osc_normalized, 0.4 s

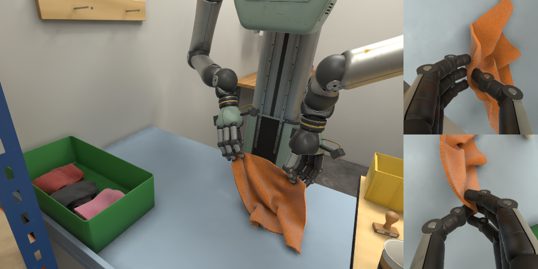R 323 22 130, 36 43 -82, 93 -11 35, 0, tips 0 -5 142, 23 0 143, 0 11 148, -23 -1 144. L 310 203 115, 11 0 -99, 84 -54 9, 4, tips 0 9 143, 23 -9 145, 0 -13 146, -23 -8 145. Base. Camera 922 271 506, -76 -47 -44, -55 83 5

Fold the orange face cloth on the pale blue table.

[0.159, -0.122, 0.189, -0.077, -0.134, -0.020, 1.00, 0.000, 0.006, -0.003, 0.000, 0.000, 0.000, 0.000, 0.000, 0.000, 0.000, 0.000, 0.000, 0.209, -0.124, 0.204, 0.008, -0.072, -0.070, 1.00, 0.000, -0.007, -0.003, 0.000, 0.000, 0.000, 0.000, 0.000, 0.000, 0.000, 0.000, 0.000, 0.000, 0.000, 0.000]
